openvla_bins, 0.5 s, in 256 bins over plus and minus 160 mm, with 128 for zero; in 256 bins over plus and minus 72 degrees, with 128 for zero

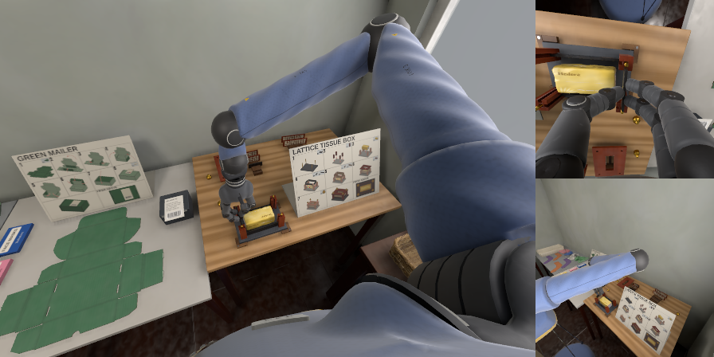R -110 130 746, -6 68 73, -94 22 -28, 0, tips 0 -12 176, 15 10 178, -15 9 178. Base. Head -19 48. Camera 1587, 0 -67 -75

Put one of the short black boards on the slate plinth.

128 141 142 128 128 128 1 128 128 128 128 128 128 128 128 128 128 128 128 128 128
